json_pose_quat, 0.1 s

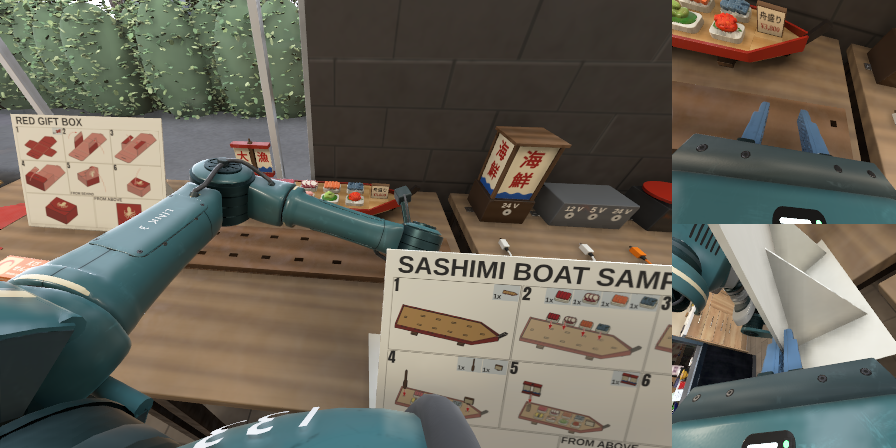R 337 -363 907, -46 77 -44, 83 21 -51, 3. L 563 34 829, 78 14 -60, 19 -98 1, 40. Base. Head 20 40. Camera 109 29 1217, 73 26 -64, 34 -94 0
{"right": {"position": [0.337, -0.363, 0.907], "rotation": [0.518, -0.618, -0.581, -0.111], "gripper": 0.003}, "left": {"position": [0.563, 0.034, 0.829], "rotation": [0.038, -0.891, -0.086, -0.443], "gripper": 0.040}, "base": [0.000, 0.000, 0.000], "head": [0.346, 0.691]}

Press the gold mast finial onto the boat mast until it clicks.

{"right": {"rotation": [0.521, -0.616, -0.580, -0.111], "gripper": 0.000}, "left": {"position": [0.556, 0.033, 0.830], "rotation": [0.005, -0.892, -0.025, -0.451], "gripper": 0.041}, "head": [0.345, 0.690]}
